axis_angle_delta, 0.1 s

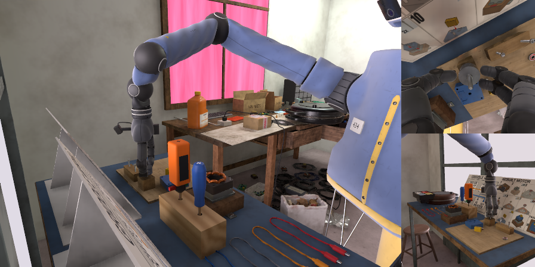R 814 -110 74, 0 -4 -100, 4 -100 4, 45, tips 0 -34 159, 15 33 160, -15 33 160. Base. Camera 686 665 401, -6 -96 -26, -100 7 0

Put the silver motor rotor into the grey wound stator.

position: 0.0 0.0 0.0; gripper: 3.7; thumb: 0.0 0.5 0.0; index: 0.0 -0.5 0.0; middle: 0.0 -0.5 0.0
base: 0.0 0.0 0.0
